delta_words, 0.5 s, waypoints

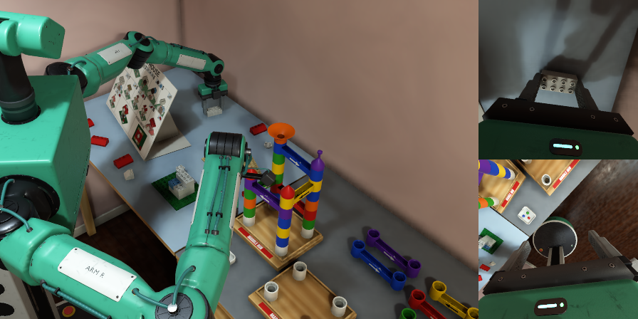R -14 866 793, 0 100 0, 8 0 -100, 110. L -83 1215 1726, 0 100 -1, 91 0 42, 62. Base. Camera 1234, 1 65 76, 100 -2 0

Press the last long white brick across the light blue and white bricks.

R right 0 tipaway 0 L right 1 up 44 near 12 cw 3 close 10 B500500500
